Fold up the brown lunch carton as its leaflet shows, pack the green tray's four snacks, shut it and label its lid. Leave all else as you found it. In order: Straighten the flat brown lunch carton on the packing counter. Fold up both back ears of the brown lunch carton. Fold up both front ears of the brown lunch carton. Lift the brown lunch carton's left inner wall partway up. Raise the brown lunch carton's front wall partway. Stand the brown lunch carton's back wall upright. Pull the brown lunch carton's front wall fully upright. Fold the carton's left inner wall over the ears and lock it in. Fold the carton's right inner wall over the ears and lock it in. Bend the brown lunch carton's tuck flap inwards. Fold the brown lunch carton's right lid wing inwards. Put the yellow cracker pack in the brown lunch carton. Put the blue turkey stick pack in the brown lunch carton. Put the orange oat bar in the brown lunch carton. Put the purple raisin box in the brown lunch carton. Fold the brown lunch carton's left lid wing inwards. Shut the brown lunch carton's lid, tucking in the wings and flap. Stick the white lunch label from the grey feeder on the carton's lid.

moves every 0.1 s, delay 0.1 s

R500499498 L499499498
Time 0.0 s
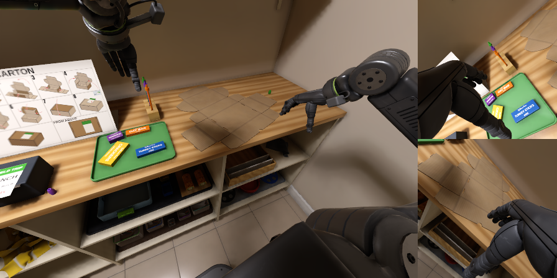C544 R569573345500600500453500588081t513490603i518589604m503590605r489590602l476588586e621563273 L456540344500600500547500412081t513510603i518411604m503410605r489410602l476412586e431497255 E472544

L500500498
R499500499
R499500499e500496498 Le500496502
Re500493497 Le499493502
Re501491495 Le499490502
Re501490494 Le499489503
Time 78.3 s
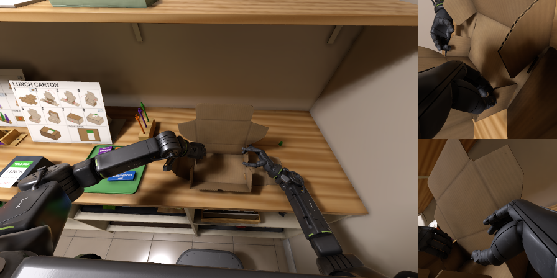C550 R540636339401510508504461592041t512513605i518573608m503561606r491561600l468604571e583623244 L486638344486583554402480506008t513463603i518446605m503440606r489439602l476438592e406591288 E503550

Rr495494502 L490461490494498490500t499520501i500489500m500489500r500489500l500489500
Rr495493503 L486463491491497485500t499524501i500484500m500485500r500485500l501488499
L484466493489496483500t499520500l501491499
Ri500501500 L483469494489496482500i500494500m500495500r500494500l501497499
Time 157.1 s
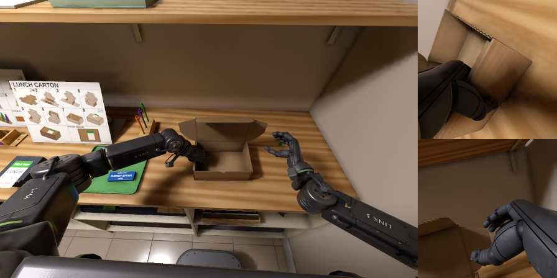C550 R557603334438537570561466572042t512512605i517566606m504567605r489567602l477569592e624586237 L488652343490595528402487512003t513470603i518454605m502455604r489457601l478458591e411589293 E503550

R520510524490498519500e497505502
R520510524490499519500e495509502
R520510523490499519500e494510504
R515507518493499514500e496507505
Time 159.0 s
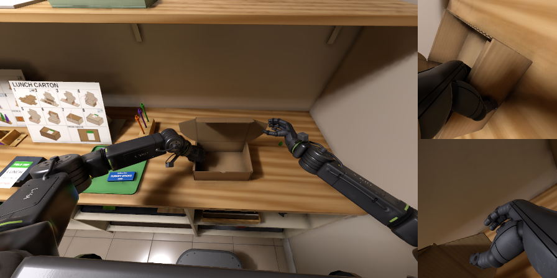C550 R558610360419526553555500584050t512508605i518571605m504571605r489571602l477573592e617592252 L488652342490595528402487512003t513470603i518454605m502455604r489457601l478458591e411589293 E503550

R480505512
R483504509
R489503506
hold
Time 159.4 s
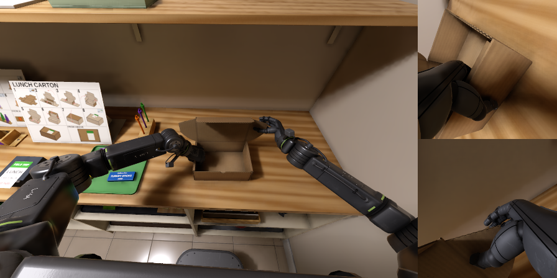C550 R552612364419526553555500584050t512508605i518571606m504571605r489571602l477573592e613596257 L488652343490595528402487512003t513470603i518454605m502455604r489457601l478458591e411589293 E503550

hold
hold
R499499498501502500500t500503500i500498500m500497500r500497500l500497500 Li498525485m502508496r501505498
R499499498501504500500t500508500i500492500m500492500r500491500l500491500
R498500497500507500500t500512500i500488500m500488500r500488500l500488500
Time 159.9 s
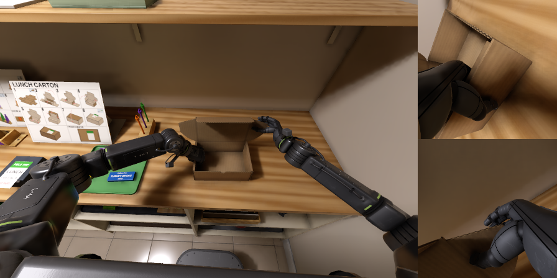C550 R552612364420526554556500583048t512509605i517570606m504569605r489569602l477571592e612597257 L488652343490595528402487512003t513470603i518454605m504455605r489457602l478458591e411589293 E503550

R498500496500509500500t500511500i500488500m500488500r500488500l500488500
R498500494500512500500t500511500i500488500m500488500r500489500l500490500
R498499492500513500500t501503499i500499499m500501500r500497500l500498500
R497499491500515500500t501503498i500501499
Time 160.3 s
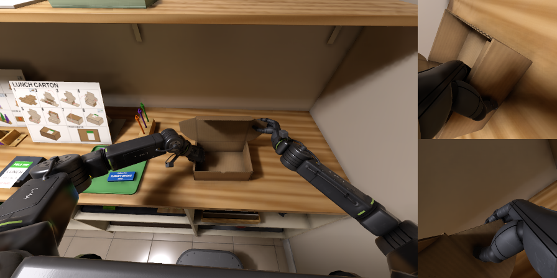C550 R552612363427526563565499576023t512520605i518556606m504555605r489555602l476557592e609602255 L488652343491595528402487512003t513470603i517454605m505455605r489457602l478458591e411589293 E503550

R496499491500516500500t501511497i500494498m500498499r501500500l501499500
R494499490501517500500t501512498m500494499r500494500l500499500
R493499490501517500500t501512498i500492499l500499500
R492500490500518501500t501510498l500499500
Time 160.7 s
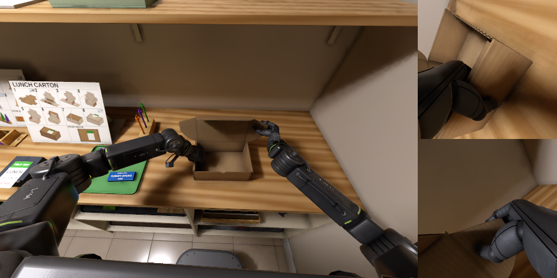C550 R551612360440526576578499562015t513525604i518551604m504554604r490553602l477559592e602610252 L488652343490595528402487512003t513470603i517454605m505455605r489457602l478458591e411589293 E503550

R492500491500518501500t501509498i500497500m500498500r500497500l501498500
R491500492500518500500t501509497i500496499m500498499l501497500
R490499493501517500500t501509497i500494499m500497500r500498500
R490499494501516500500t501510496i499494498m500497499r500498500
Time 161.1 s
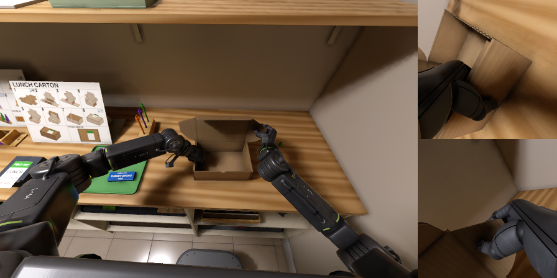C550 R549612357458526587590499544006t513531603i518549604m504551604r489549602l477558592e591617252 L488652343490595528402487512003t513470603i517454605m505455605r489457602l478458591e411589293 E503550

R491499494500514501500t501509497i499495499m500497500r500497499l500497499e461518500
R492496492500507500500t501510497i500495499m500497500r501496498l500497499e469516493
R493493490500500500500t501510497m500498500r501495498l500497500e480512488
R495493488t501511496i500493498m500497499r501496499l500500501e491506488
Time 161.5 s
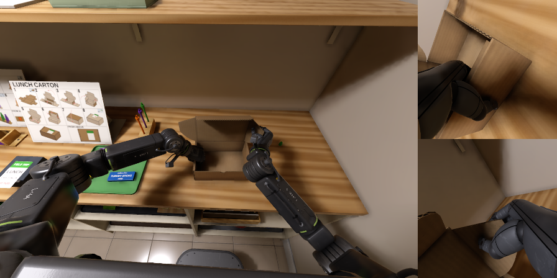C550 R547611355470526592595500532000t513534602i517546604m504548604r489549602l477555591e581623250 L488651343491595528402487512003t513470603i517454605m505455605r489457602l478458591e411589293 E503550

R497495488t500507498i499495498r500497499
R497498488t500503500i499498500m500499500r500497499l500499500
R496499488t500500501i500499500
R493500488t500498501i500501501m500500501
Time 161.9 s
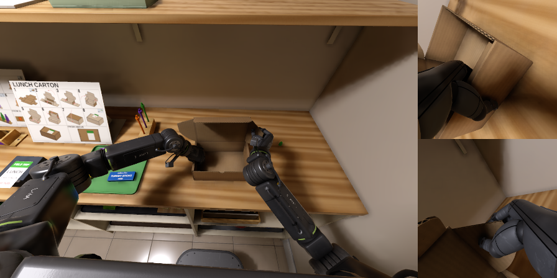C550 R546610351468526591594499533000t513534603i517546604m504548604r489550603l477555592e580624246 L488652343491595528402487512003t513470603i517454605m505455605r489457602l478458591e411589293 E503550

R491500489m500499500
R489500491t500498501i500499500r500497499
R488500493r500498499e487505495
R487500495t500494501i500506500m500504500r500503499e483506495
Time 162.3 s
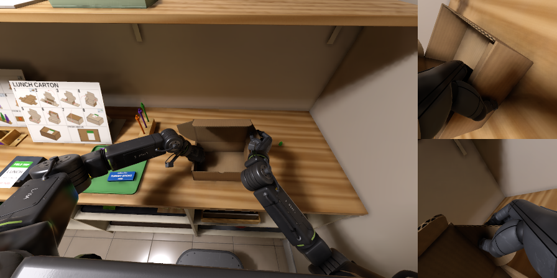C550 R543610348468526591594499533003t513532604i517547605m504549605r489549603l477554592e578625244 L488652343491596528402487512003t513470603i517454605m505455605r489457602l478458591e411589293 E503550

R487500497i500506500m500505500r501504499e481506496
R490500499i500506499r501505499e487504499
Re493502500
hold
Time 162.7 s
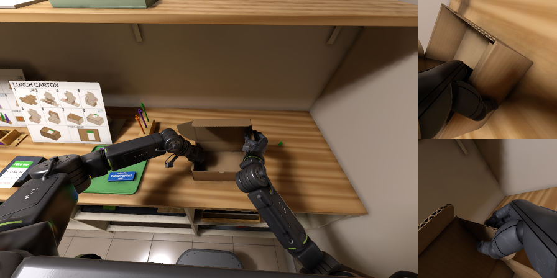C550 R540610347468526591594499533016t512527604i518555605m504555606r490555602l477554592e573626243 L488652343491596528401488512003t513470603i517454605m505455605r489457602l478458591e411589293 E503550

Ri500498500r500499500
R500499499500500500500i500497500m499497499r500498500 L500499499500500500500
Ri500496500m499496499 Lt502463477r501506497
Ri500496500m500495499r500497500
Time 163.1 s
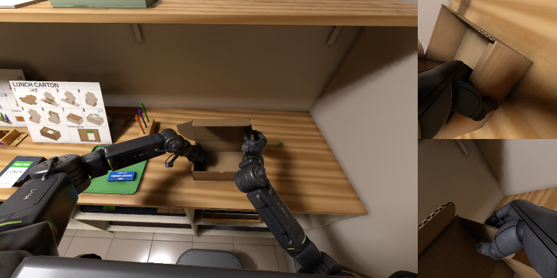C550 R540610347468526591594499533016t513526604i518555605m503555605r490555602l477554592e573626243 L488651342492596528401488512003t513471603i517454605m505455605r489457602l478458591e411589293 E503550

R500500499i500496500
Ri500496500
Ri500496499m500496499r500498500
R498500499i500496499m500496499
R494501500500499501500
